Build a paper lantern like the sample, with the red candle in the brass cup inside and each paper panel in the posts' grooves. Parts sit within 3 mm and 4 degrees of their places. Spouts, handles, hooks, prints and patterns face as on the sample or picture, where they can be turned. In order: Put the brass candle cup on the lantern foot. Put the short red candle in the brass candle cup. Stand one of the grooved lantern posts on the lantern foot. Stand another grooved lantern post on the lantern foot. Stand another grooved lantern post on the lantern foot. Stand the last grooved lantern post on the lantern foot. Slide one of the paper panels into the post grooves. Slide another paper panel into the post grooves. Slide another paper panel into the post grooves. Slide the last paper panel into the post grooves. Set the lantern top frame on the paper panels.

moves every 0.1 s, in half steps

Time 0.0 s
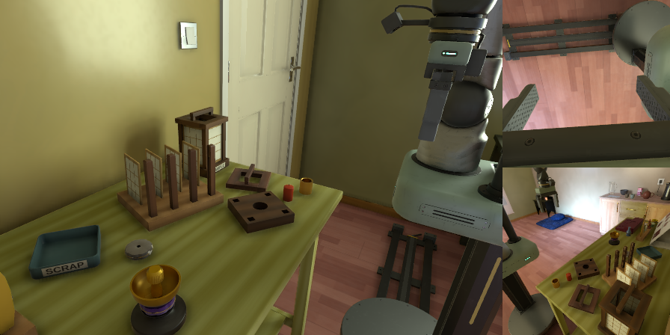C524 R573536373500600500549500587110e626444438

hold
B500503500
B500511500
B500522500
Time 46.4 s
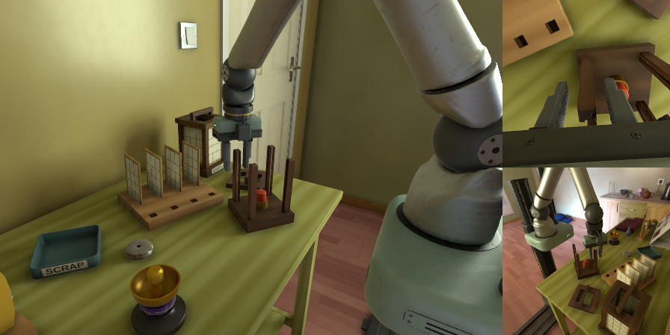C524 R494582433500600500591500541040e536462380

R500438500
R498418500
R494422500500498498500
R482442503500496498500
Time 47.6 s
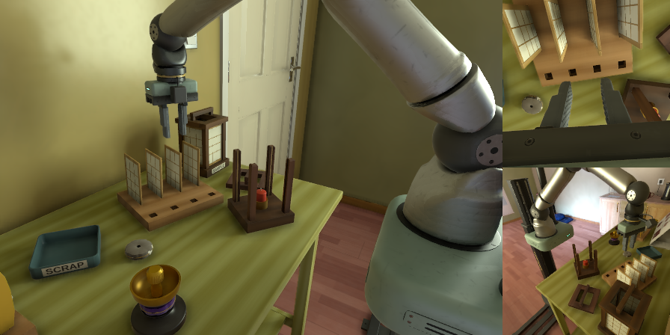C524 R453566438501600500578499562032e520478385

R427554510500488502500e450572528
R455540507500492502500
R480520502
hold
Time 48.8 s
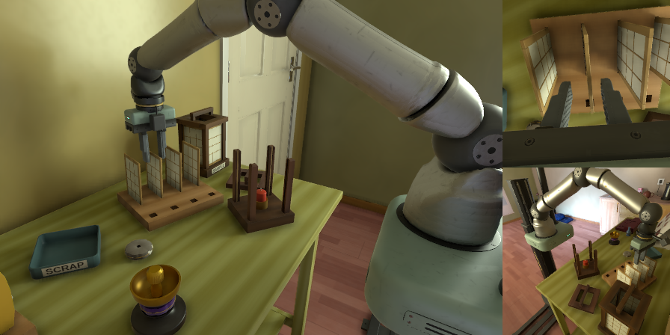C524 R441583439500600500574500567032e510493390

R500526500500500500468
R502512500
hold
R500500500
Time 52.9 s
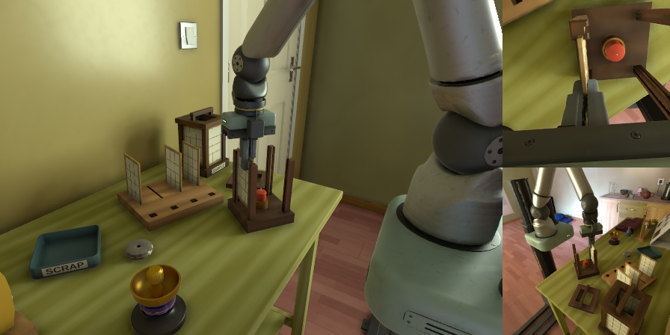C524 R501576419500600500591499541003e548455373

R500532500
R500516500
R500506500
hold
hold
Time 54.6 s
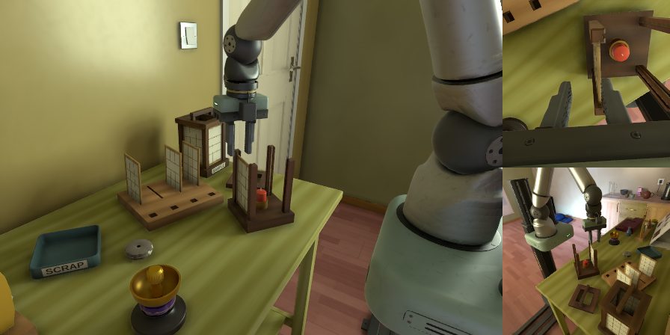C524 R494568420500600500590500544032e549454373

R396500516500488500500
R386502517500486500500e419552506
R386502519500484500500
R384502519500484500500
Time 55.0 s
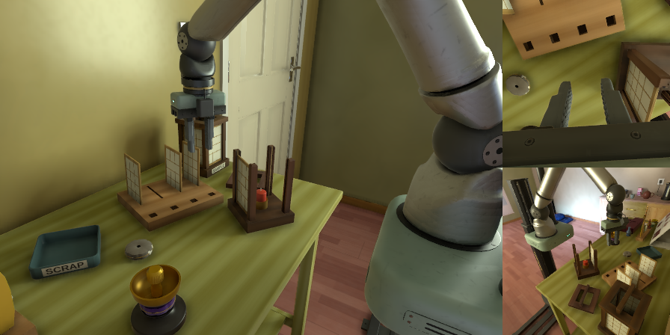C524 R470568424501600500585499553032e532465375

R384500519500486502500
R384500517500486502500
R388506517500486502500
R394518518500486502500
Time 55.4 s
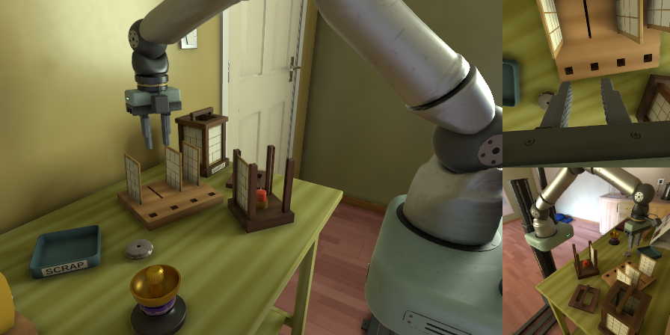C524 R448568427501600500579499561032e517481381

R415528515500488502500
R441532509
R469524506500496502500
R488512501
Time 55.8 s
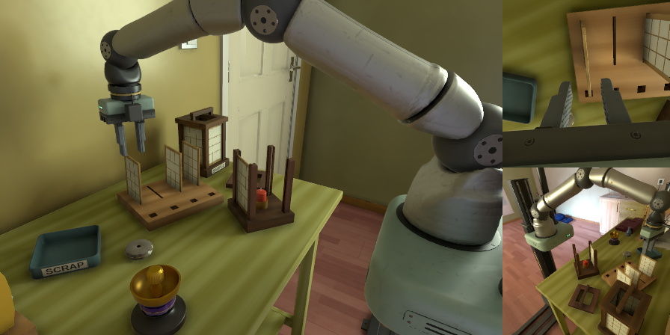C524 R431574429500600500574500567032e509495387

hold
hold
R500512502
R500528500
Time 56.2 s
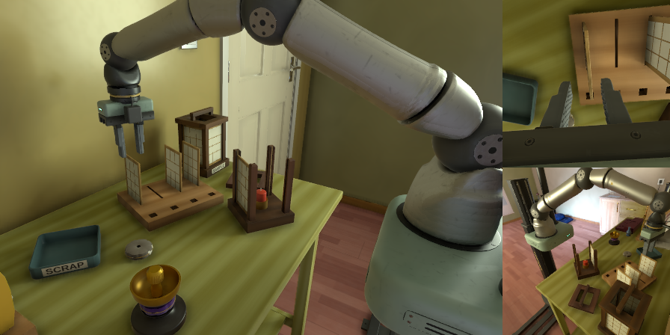C524 R431575430500600500574500567032e508496388

R500544500
R500550500
R500542502
R500526500500500500468
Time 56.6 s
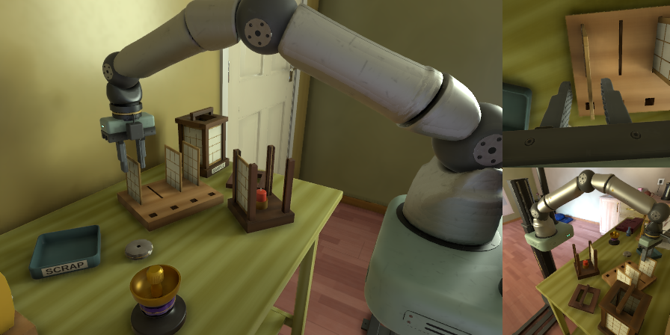C524 R431585430500600500574500567032e507499388

hold
R500504498
hold
R500498500
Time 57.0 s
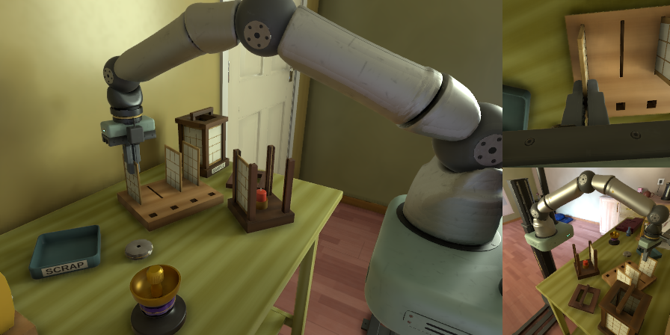C524 R431586430500600500574500567003e506500388

R500486500
R500466500e503490492
R500434500
R500408500
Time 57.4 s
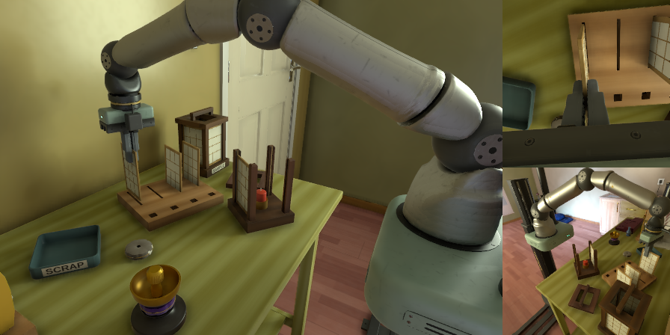C524 R431576429500600500574500567003e507497387

R504390500502498500500
R512386499500496498500
R535388495500486498500
R563400493500474500500
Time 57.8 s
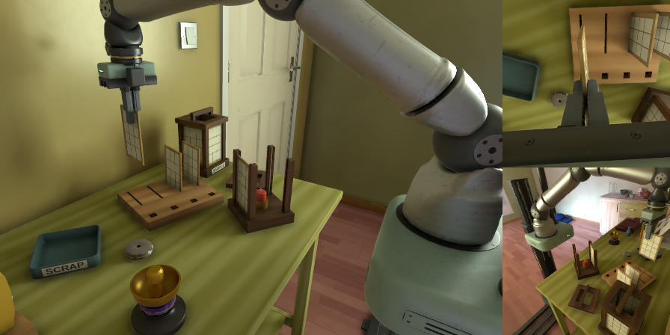C524 R434554429500600500570500571003e514486386

R589424487500464500500
R608452484500456498500
R616478485500452498500
R618494483500452500500e594424479
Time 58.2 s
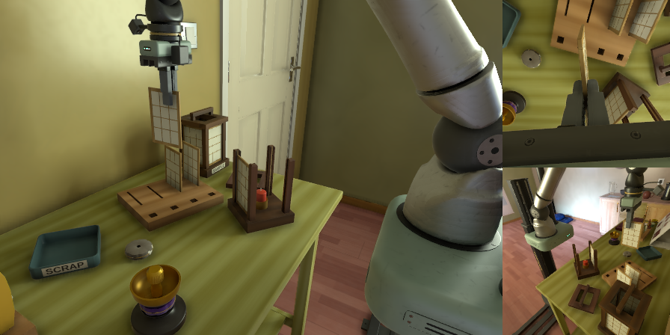C524 R460542426499600501541500591003e533465381

R618500483500452498500e594436483
R618500483500452498500e595444489
R616500485500452498500
R616500485500452498500
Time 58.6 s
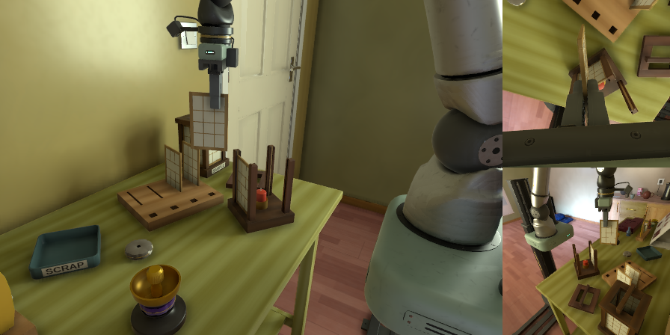C524 R483543423499600501509499600003e555451378

R616500485498452498500
R616500485498452500500
R610500485500456500500
R599502486500460498500
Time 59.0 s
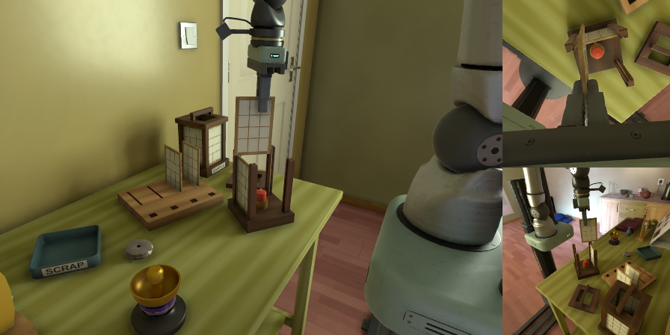C524 R508543420499600500474500596003e578445378

R571508492500470498500
R542512495500482498500
R518510497
R506504500500498500500
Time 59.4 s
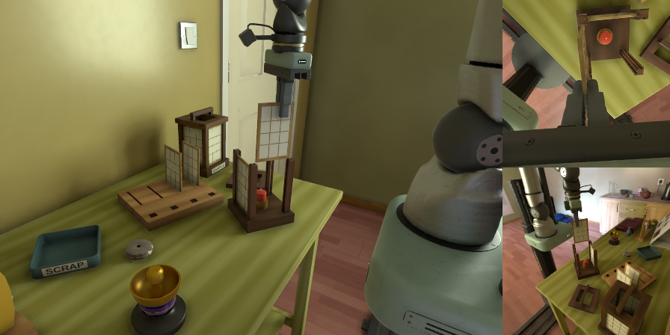C524 R519545418500600500459500591003e588444377

hold
hold
R498500500
R498502500
R498504500
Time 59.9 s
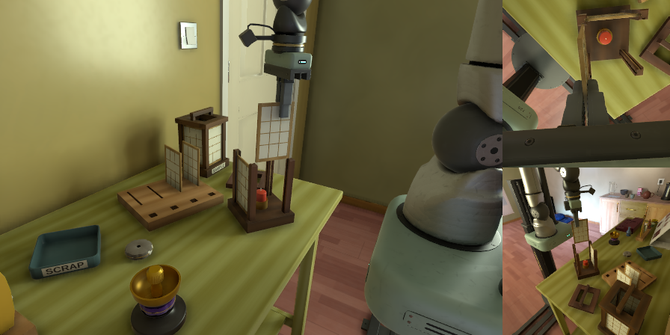C524 R519545418500600500459500591003e588444377

R500508500
R500514500
R500524500
R500542500
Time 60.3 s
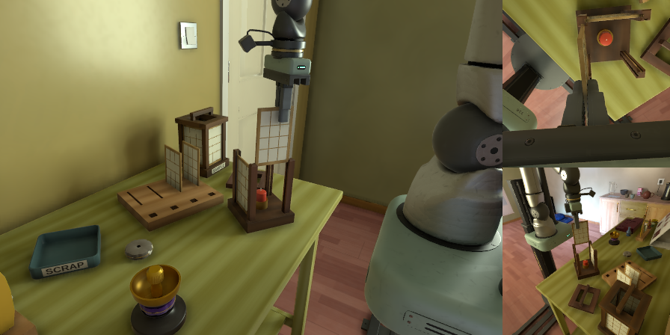C524 R519547418500600500459500591003e586444377

R500560500
R500574500
R500582500
R500586500
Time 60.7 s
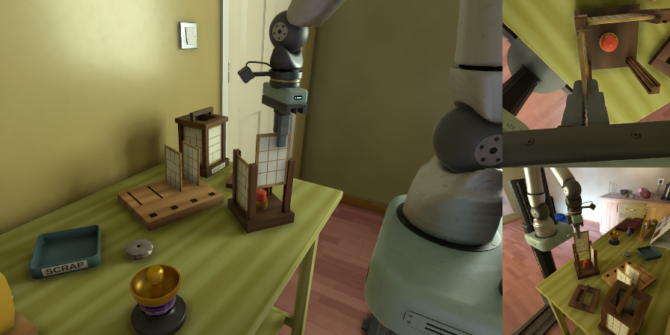C524 R519561418500600500459500591003e574446379

R500582500
R500566500
R502550500
R500532500
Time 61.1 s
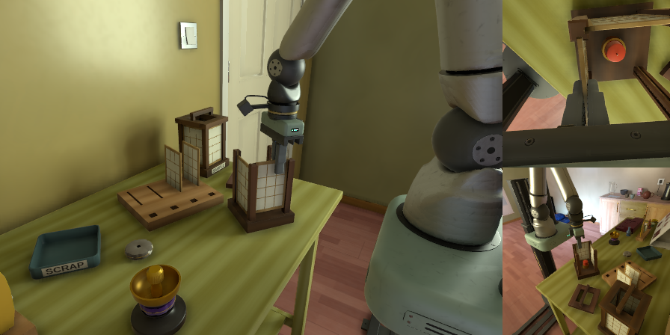C524 R519578418500600500459500591003e562449382

R500518500
R500506500
hold
hold
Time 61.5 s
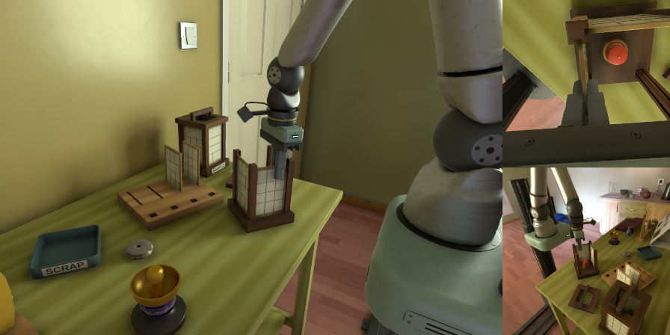C524 R519581418500600500459500591003e560450382

R500500500500500500529
hold
hold
hold
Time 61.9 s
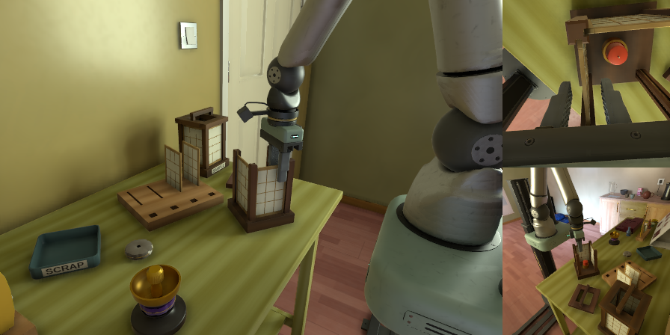C524 R519581418500600500459500591032e559450382

R500492500
R500478500
R498456500
R496430500500502500500
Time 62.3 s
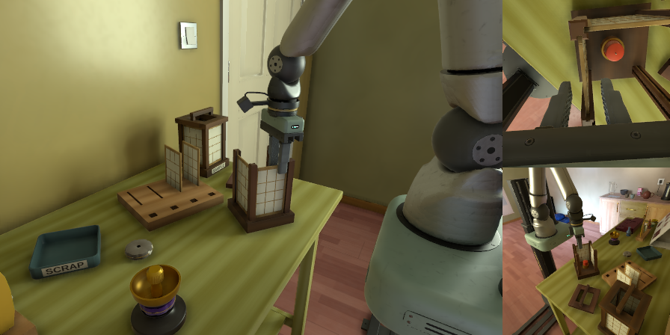C524 R518574418500600500459500591032e564448381

R483424507500510500500
R462440519500522500500
R435466531500534500500e460510497
R413486541500546500500
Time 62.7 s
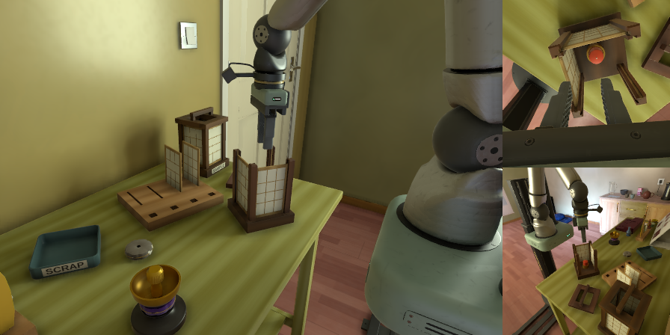C524 R508563423500600500478500598032e567447379

R398498546500554500500
R396502550500558500500
R396500548500558500500
R396500548500556500500
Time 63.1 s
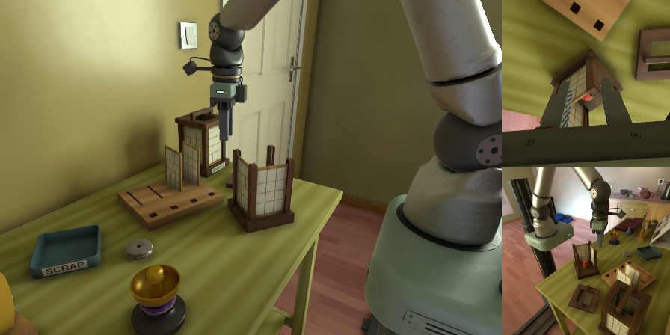C524 R488562432500600500516500599032e545456381

R396504550500556502500
R394506550500558502500
R398520548500556500500e412580521
R404544545502552500500
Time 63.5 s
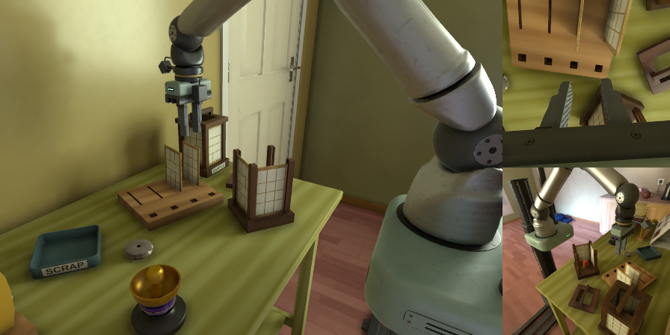C524 R462566444501600500560500580032e526472386

R423554536502542502500
R448546526500528502500
R473530514500514502500
R490514505502506502500
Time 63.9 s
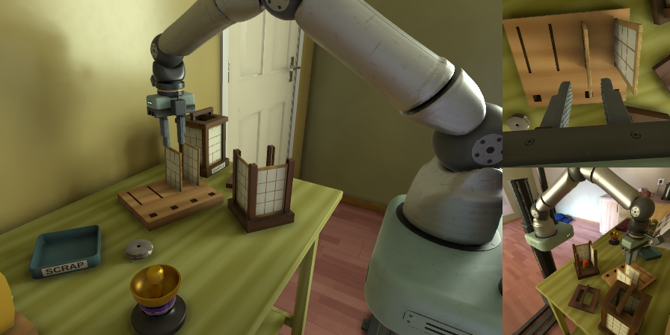C524 R452574449501600500574500568032e515486391

hold
R500498500
hold
hold
R500514500
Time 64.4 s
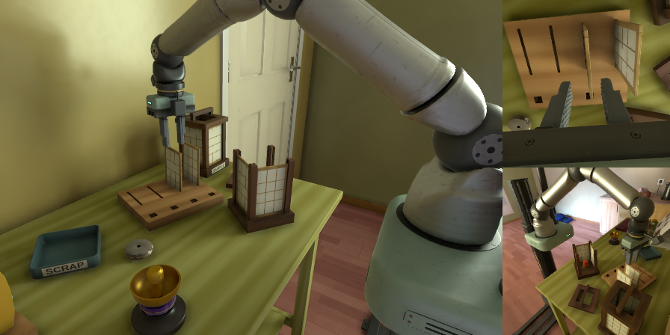C524 R452574449500600500574500567032e515486391

R500528500
R500544500
R500550500
R500540500
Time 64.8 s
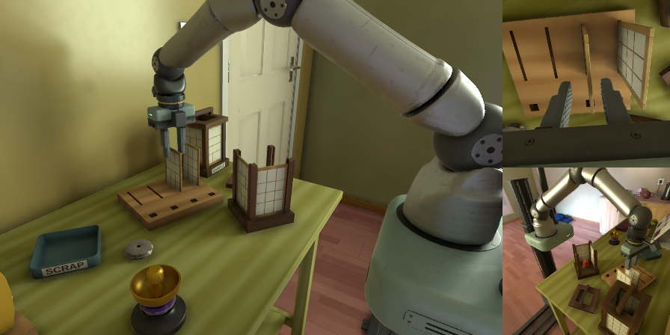C524 R452582449500600500574500567032e513489392

R500526500500500500468
hold
R500504500
hold
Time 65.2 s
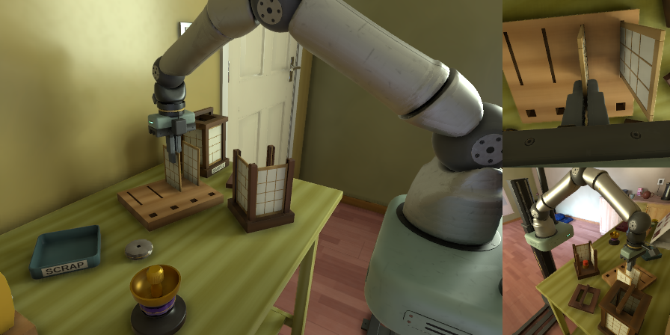C524 R452586449500600500574500567003e512490392

R500498500
R500486502
R500468500
R502440500500498500500
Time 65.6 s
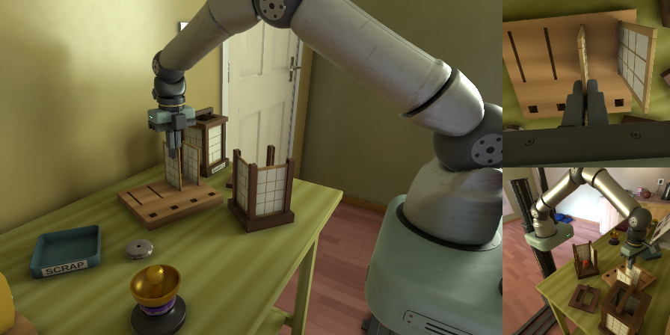C524 R452582449500600500574500567003e513489392

R508416499500494500500e521464488
R529398494500482500500
R551392490500468500500
R579390488500450498500
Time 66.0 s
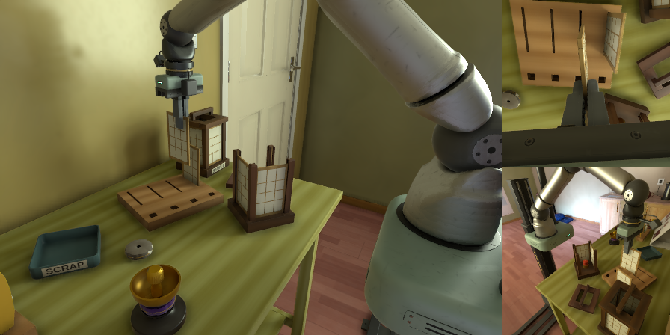C524 R458562448499600501564500577003e522476389

R600398484498436498500
R610418483498432498500
R612444483500430498500
R612472483500428498500
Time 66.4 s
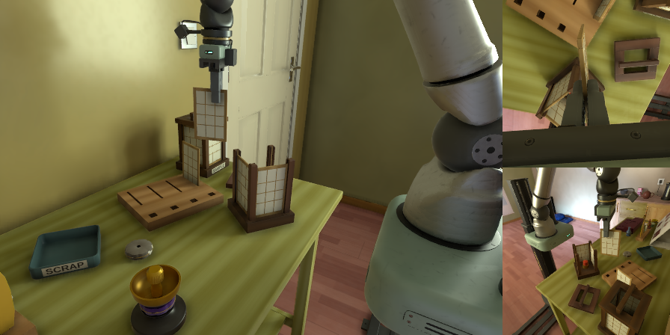C524 R481544444500600500519500598003e544457386

R612490483500428498500
R604498484500434500500
R592500483500442500500
R565508489500458498500
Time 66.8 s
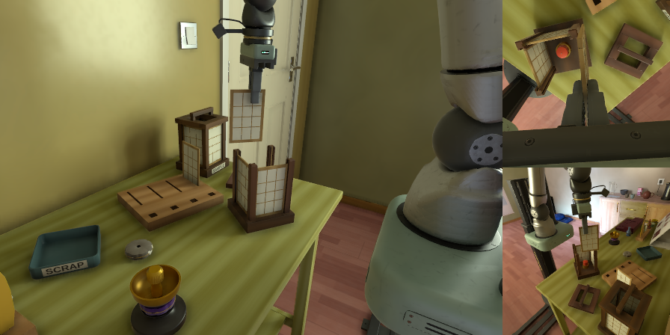C524 R506543441499600501466499594003e565448383

R539514493500474498500
R516512497
hold
R500500500498500500500
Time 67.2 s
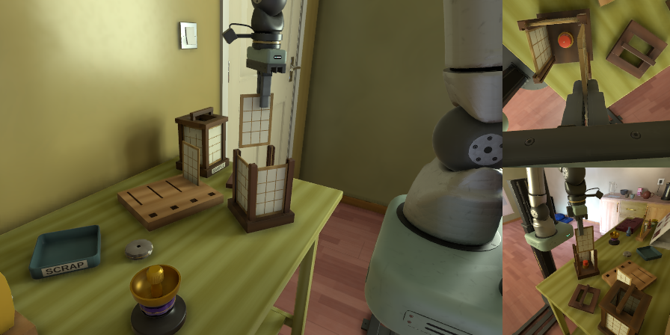C524 R509545440500600500459500591003e568447383

hold
R500500500500500500500
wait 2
R500502500
R500506500
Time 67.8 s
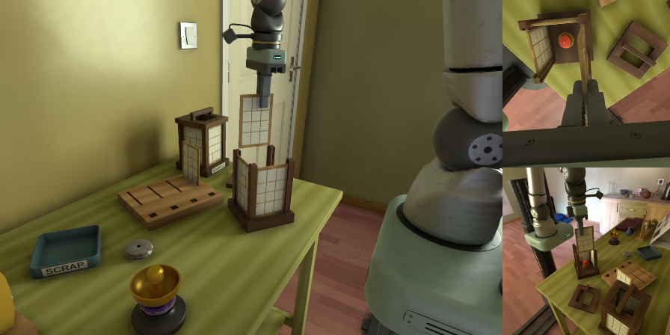C524 R509545440500600500458500591003e568447383

R500508500
R500514500
R500524500
R500542502
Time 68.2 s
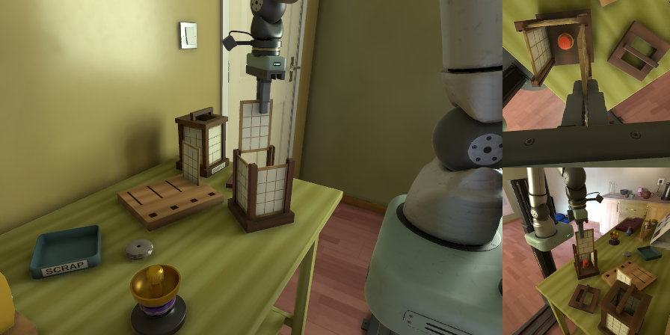C524 R509549440500600500458500591003e566448384

R500560502e463512505
R500576500
R498582498
R500584500
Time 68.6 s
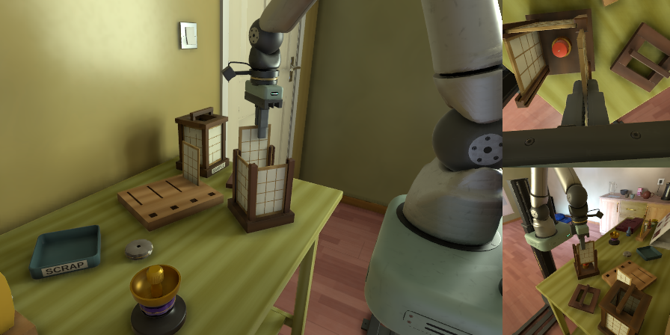C524 R509566440500600500458500591003e557451386

R502582500
R500568500
R500550500
R500530500
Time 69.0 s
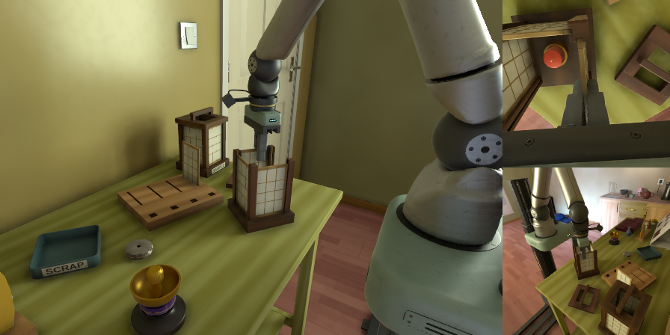C524 R509580440500600500458500591003e549456390

R500516500
R500508500
hold
hold
